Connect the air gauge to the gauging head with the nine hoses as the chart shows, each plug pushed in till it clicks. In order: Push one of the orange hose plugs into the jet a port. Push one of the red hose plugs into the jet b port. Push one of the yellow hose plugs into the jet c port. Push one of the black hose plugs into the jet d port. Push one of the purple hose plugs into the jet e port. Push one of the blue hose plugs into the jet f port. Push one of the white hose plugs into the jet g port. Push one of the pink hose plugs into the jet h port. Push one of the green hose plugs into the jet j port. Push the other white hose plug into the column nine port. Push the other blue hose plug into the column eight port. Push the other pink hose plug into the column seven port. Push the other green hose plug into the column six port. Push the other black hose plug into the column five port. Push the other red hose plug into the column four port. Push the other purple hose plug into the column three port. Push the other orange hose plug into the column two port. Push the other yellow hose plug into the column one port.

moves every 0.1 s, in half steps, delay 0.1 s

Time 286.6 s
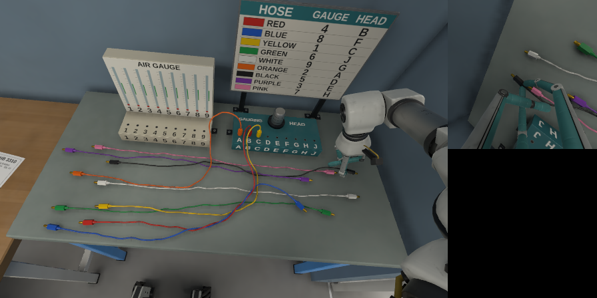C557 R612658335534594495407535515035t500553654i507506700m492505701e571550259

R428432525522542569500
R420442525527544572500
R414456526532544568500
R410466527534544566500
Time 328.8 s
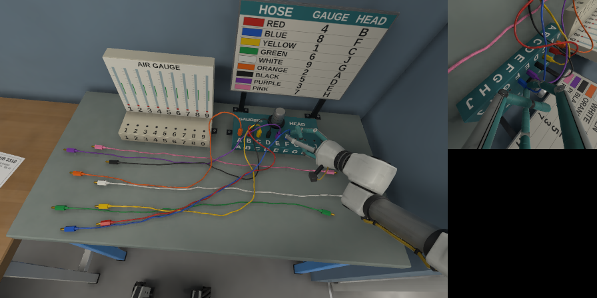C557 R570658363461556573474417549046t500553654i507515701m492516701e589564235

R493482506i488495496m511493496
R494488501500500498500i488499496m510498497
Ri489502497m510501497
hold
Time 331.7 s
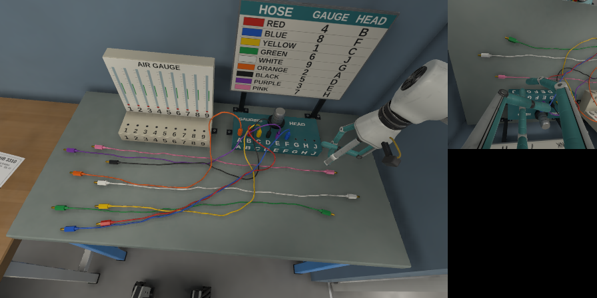C557 R588635326494600505412493546043t500553654i513508700m487508700e563522246

R542572435474452430500e474502537
R541582447479454435500e481518543
R542586458485460442500e490534547
R536578471492470455500e500542543
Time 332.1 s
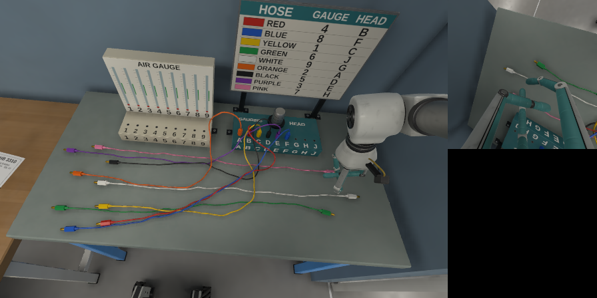C557 R599648315534594494408535518043t500553654i513508700m487508700e558521251

R533564482495478468500e504542536
R524544488e512538524
R515528492e517532510
R507512496e520524499
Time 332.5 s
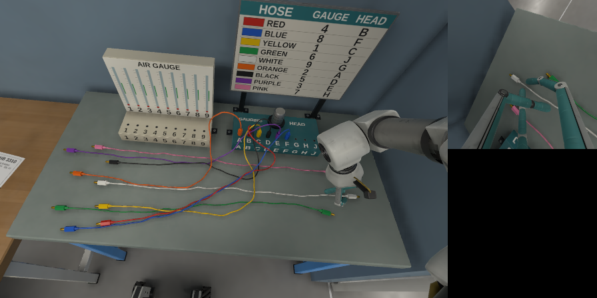C557 R605659312551586496414551506043t500553654i513508700m487508700e558527257

R501504498501500498500e521520495
hold
hold
hold
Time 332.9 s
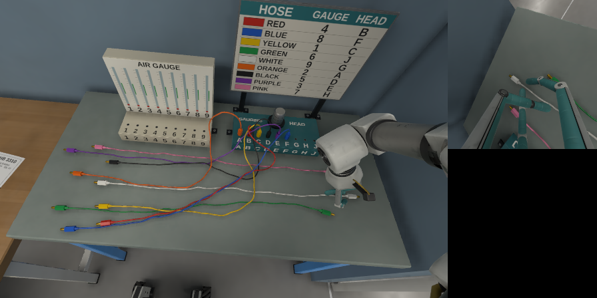C557 R606660312551586497415552506043t500553654i513508700m487508700e561529256

hold
R504500499500498500500
R509506504e523524495
R520516508500496500500e537540491
R529524512500496500500e547554489
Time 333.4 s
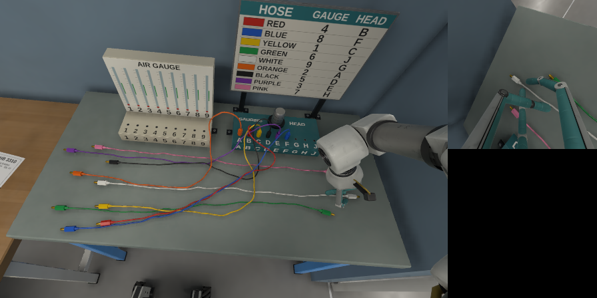C557 R607661313551586497414552505043t500553654i513508700m487508700e562530256

R534530513500494500500e547558489
R532530513e543558490
R521528510500496500500e534552494
R512524506e524544498
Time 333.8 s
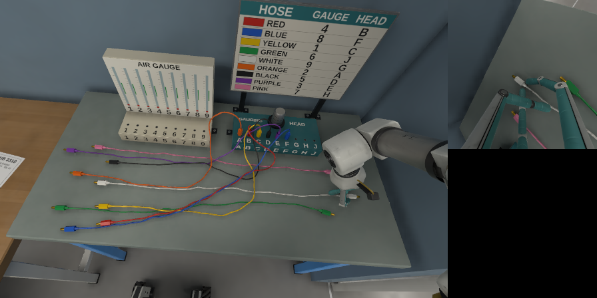C557 R613667315551586498414551503043t500553654i513508700m487508700e569538254

R502518501e515530501
R500510498
R498504499
hold
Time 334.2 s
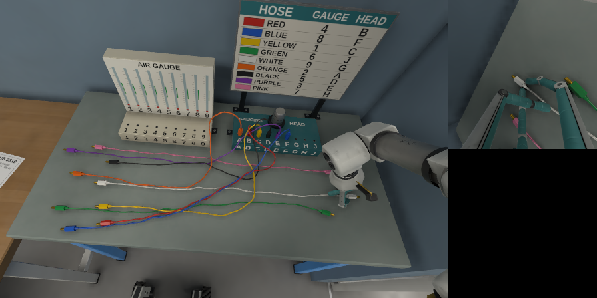C557 R614670316551586499414551502043t500553654i513507700m487507699e572543254

Ri500501500
Ri500503500m499502501
hold
Ri501505500m498503502
Ri501505501m497504502
Ri487495497m512495498
Ri481491496m518491496
hold
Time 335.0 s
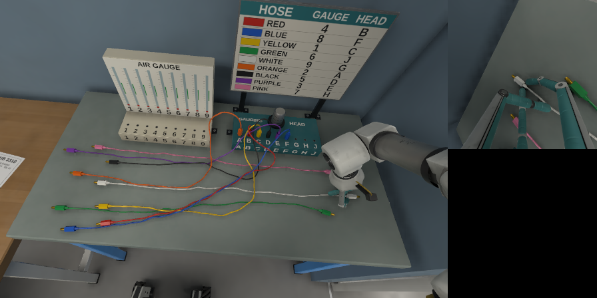C557 R614670316551586499414551502042t500553654i513508699m488507699e572543254

R497498497i487497497m513497497
Ri487500496m513500496
hold
hold
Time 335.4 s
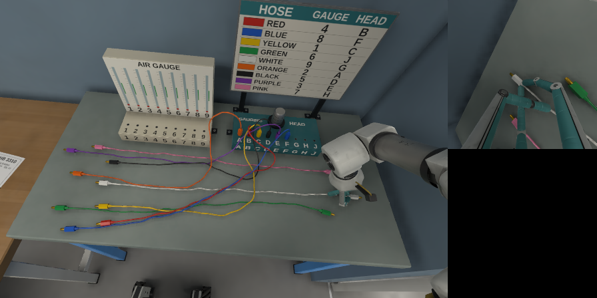C557 R614671316551586499414551502033t500553654i507502699m492501700e572543254

hold
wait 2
R496490499
R494478501500502502500
R494460508502506508500
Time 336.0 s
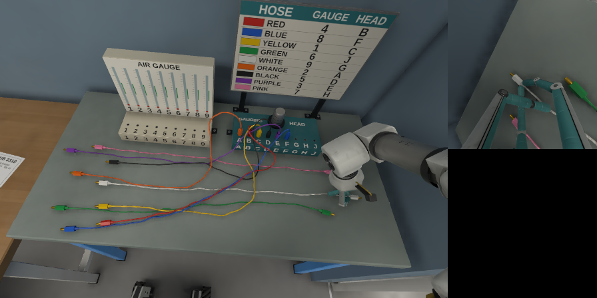C557 R614670316551586499414551502033t500553654i507503699m492502700e572543254

R491442514502512518500
R488426521504522534500
R486418528507532548500
R481418533512540559500
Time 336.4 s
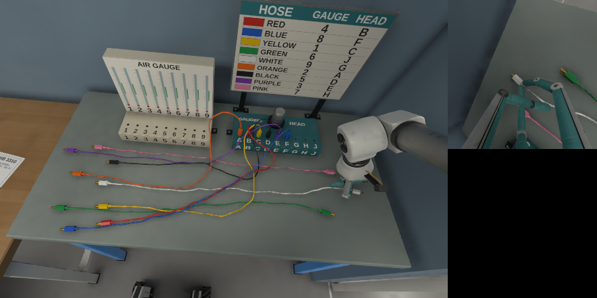C557 R612661319539592496409539511033t500553654i507503699m492502700e574542249

R478422538517544566500
R471432542522546567500
R465440545526546566500
R458452549529548565500
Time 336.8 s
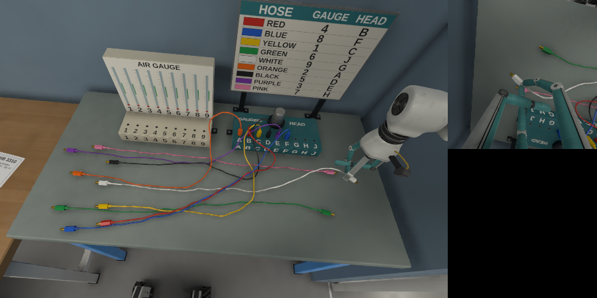C557 R606649326500600500408500538033t500553654i507503699m492502700e581548243

R454462552535548564500
R451472552541548562500
R449482553545546559500
R445494554548546555500e537558430
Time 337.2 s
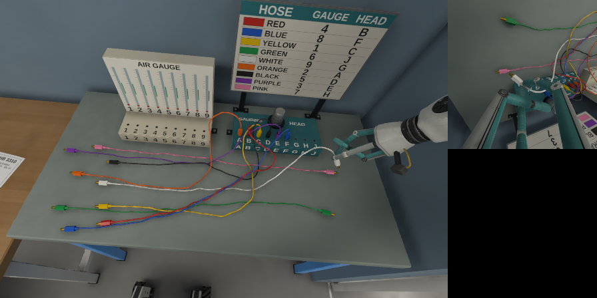C557 R596642338467591526430458557033t500553654i507503699m492502700e586557237

R443504556549544550500e530548434
R440514559552544546500e525548439
R440524559550542540500e520558454
R448534557544536531500e511556477
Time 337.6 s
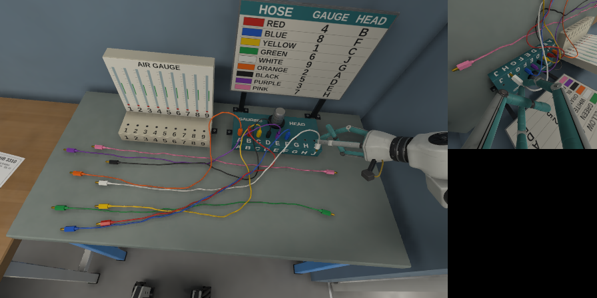C557 R585642351454566560463425554033t500554654i507503699m492502700e592565225

R456538551534530523500e506550499
R466538541522520513500e498530519
R474532531e492516528
R480520521e491502531
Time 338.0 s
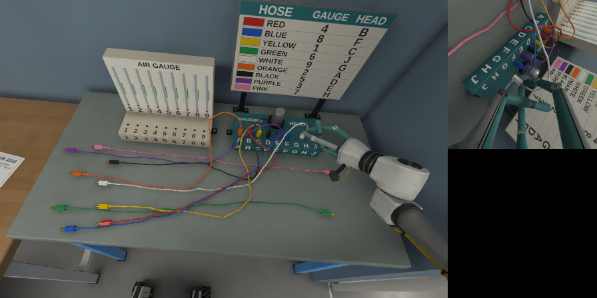C557 R579647361457547578482412543033t500553654i507503699m492502700e593573223

R487510513502502500500e494502526
Re496498519
hold
hold
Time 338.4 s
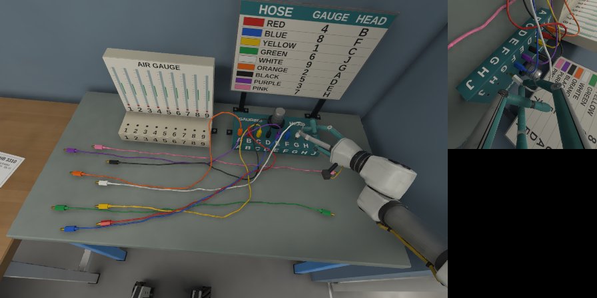C557 R577649364458546579482411542033t500553654i507503699m492502700e592573226

hold
hold
R497500495504500489500e500496498
R496502493508500482500
R496504491507500484500e503498493
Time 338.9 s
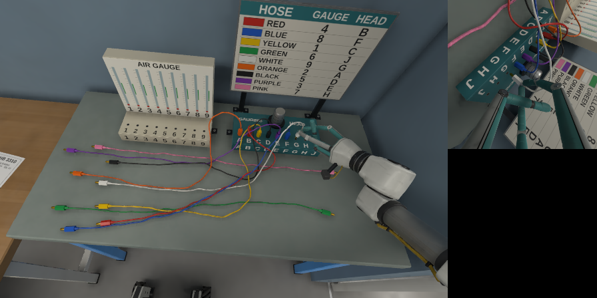C557 R577649364460546579480411541033t500553654i507503699m492502700e592572226

R497504495e499498504
R496504501e495494515
R495502503e496496517
R497502503e494494518
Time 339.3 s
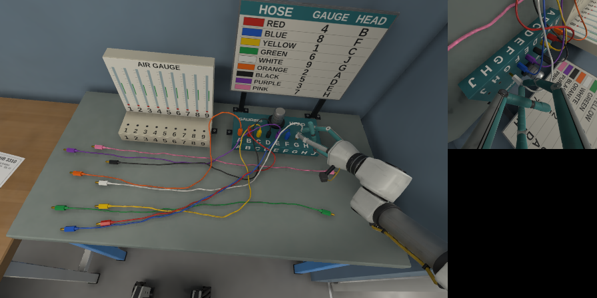C557 R577651364462546580475411539033t500553654i507503699m492502700e593572225

R498504500e494496518
R498506500e498498517
R497508497e499500513
R499508494e496498511
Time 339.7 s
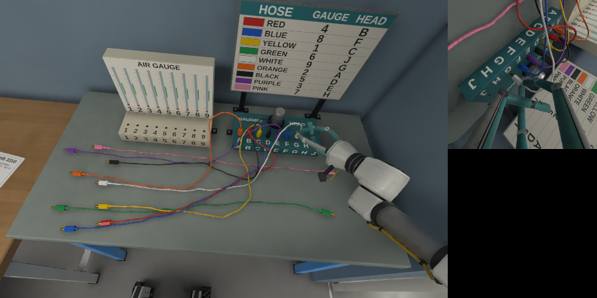C557 R577652364462546580475411539033t500553654i507503699m492502700e592571227

R499506494e496496511
Re496498511
hold
hold
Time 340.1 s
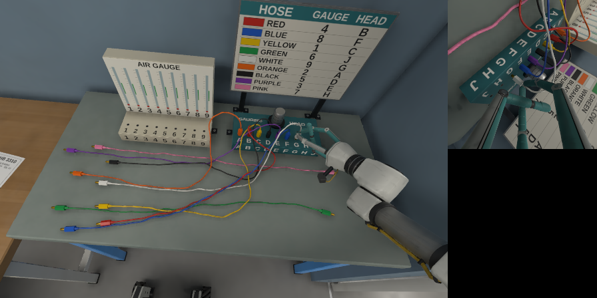C557 R577653364462546580475411539035t500553654i507506699m492505700e592570228

hold
R497504497491500498500e489478523
R497506497483502498500e480454539
R499510496479502497500
R501516496479502497500
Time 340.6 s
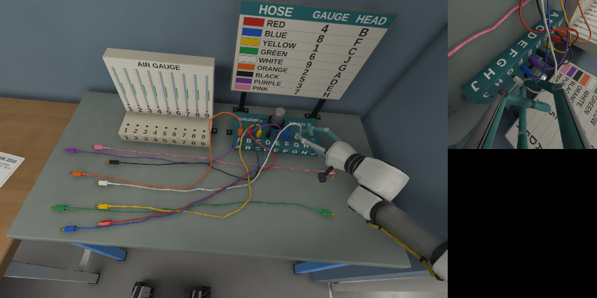C557 R577653364462549578475413542036t500553654i507507699m492506700e591567231

R503522493483500498500
R503526493
R502530491
R502534491i487491495m513490495
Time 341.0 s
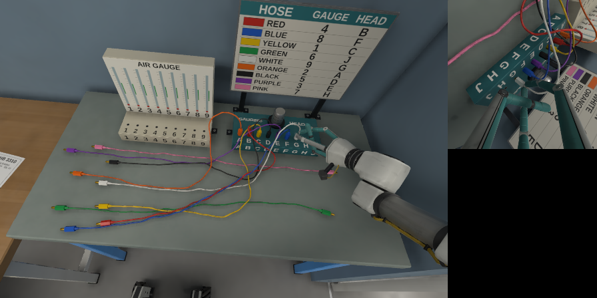C557 R577655363463556574474417550040t500553654i507510700m492511701e587561236

R502530491i488488495m513487495
R504528491i487489495m514487495
R502520491
R504520489
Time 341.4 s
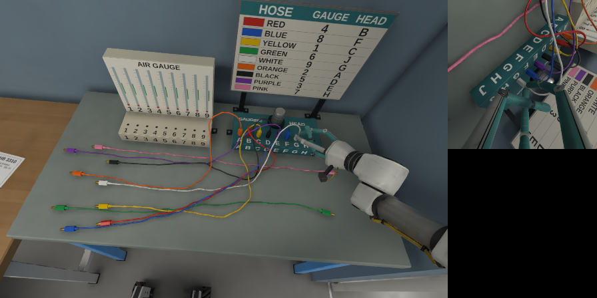C557 R578657363463556574474417550043t500553654i507513700m491514701e588562236

Ri488488495
hold
hold
R498506499
R495494503
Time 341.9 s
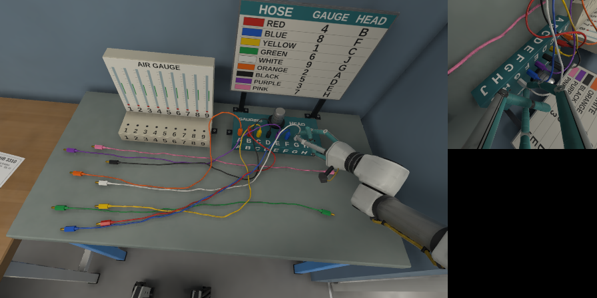C557 R578658362463556574474417550045t500553654i506515700m491516701e588563236

R494484508
R493478506
R493482504
R494486501i487497495m513495495
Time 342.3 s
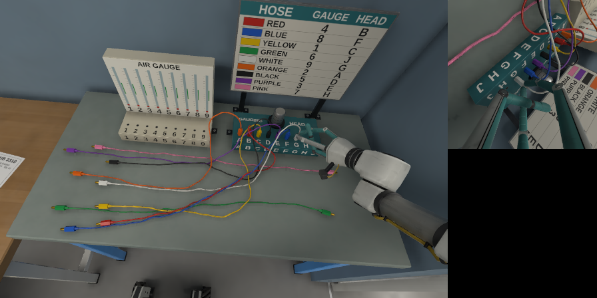C557 R577655364463557573474418551035t500553654i507506699m492506701e587560237

Ri488500496m513499496
Ri488502496
Ri488502497
hold
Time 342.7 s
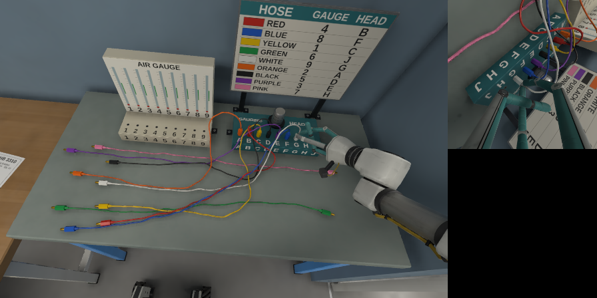C557 R577655364463558573474418551034t500553654i507504699m492504701e587559237

hold
Ri510506500m493504500
Ri513507499m490506500
Ri512507498m487508500
Ri504501500m496502500
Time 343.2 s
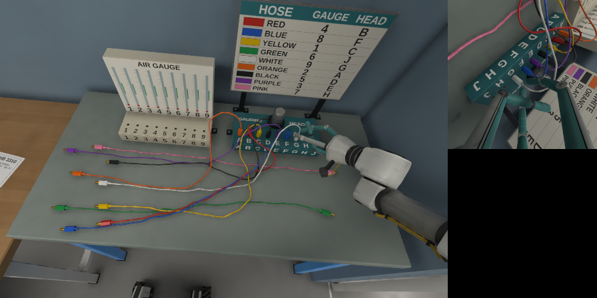C557 R577654364463557573474418551047t500553654i517510699m485509701e587559237

Ri497498501m503498499
Ri495497501
Ri496498501m504498499
Rm502499500
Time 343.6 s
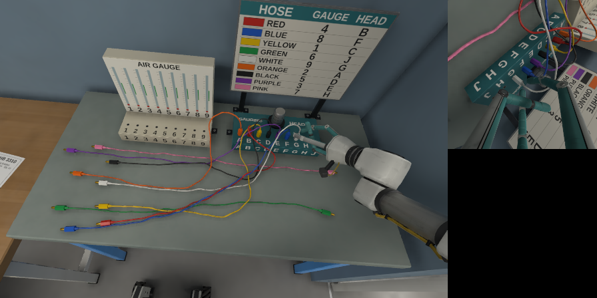C557 R577654364463557573474418551045t500553654i515508699m485509700e587559237

hold
Ri499500500
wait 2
R499490494
R502480489498498499500
R506462482490490494500
R513444475483480488500
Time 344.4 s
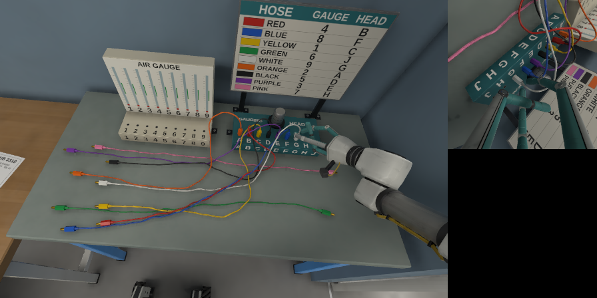C557 R577654363463558573474418552043t500553654i514508700m487508700e587558236

R519430465470468478500
R521424456460458470500e413406584
R521432450452452462500e416432581
R520450444450448454500e434466571
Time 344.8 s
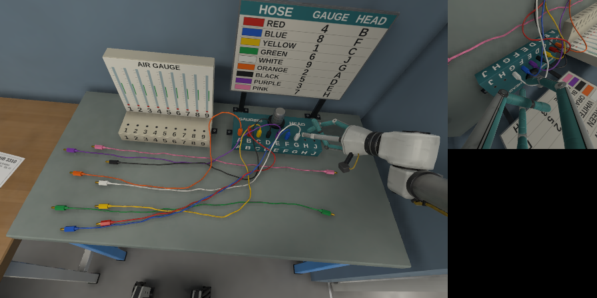C557 R580644357459571557456430557043t500553654i513508700m487508700e577542245

R519478440451446448500e452490558
R519504440454444445500e458502551
R516528445459442440500e464508549
R513546452465442436500e465508545
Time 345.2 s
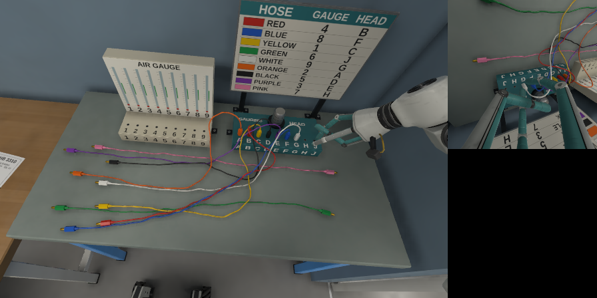C557 R585641345471593522423464552043t500553654i513508700m487508700e567535254

R512558462473444436500e468508540
R511564469479446437500e470510540
R513564476485454446500e475514534
R512558483490464457500e482520531
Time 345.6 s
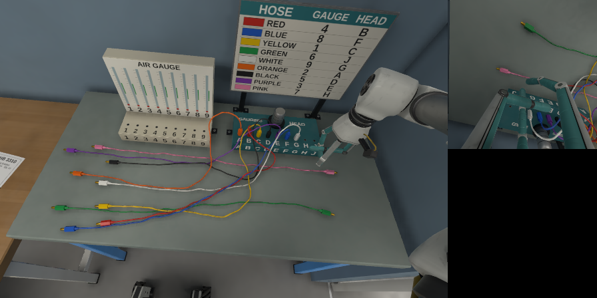C557 R589649337500600501404500529043t500553654i513508700m487508700e561534260

R512544489494478473500e493524522
R509528494497488486500e501524514
R505514497e511522504
R501504498e516520498
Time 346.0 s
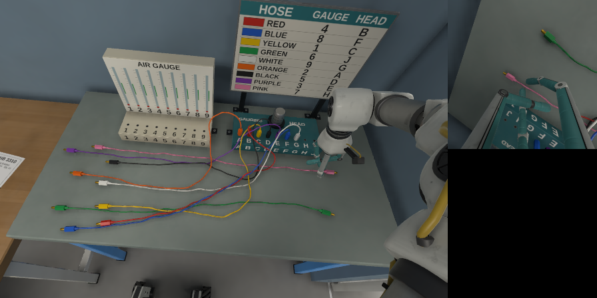C557 R594660335525597498404525508043t500553654i513508700m487508700e558536264

Re514518499
hold
hold
hold
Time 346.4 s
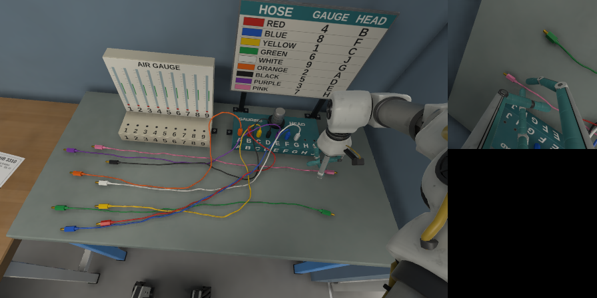C557 R594661335525597498404525507043t500553654i513508700m487508700e560538264

hold
R502502500
R509508504e513528503
R520516508e523544503
R529522512e531558503
